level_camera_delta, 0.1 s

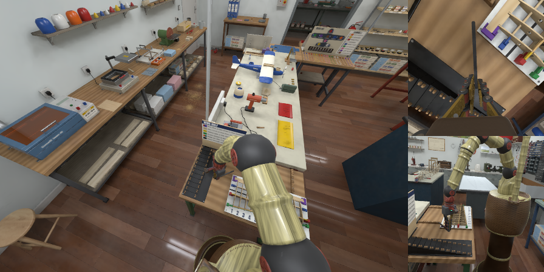R 92 962 392, 0 100 0, 38 0 -92, 7. Base. Camera 1040, 0 78 62, 100 0 0

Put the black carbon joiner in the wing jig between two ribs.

R498499493500520500493 B500500500
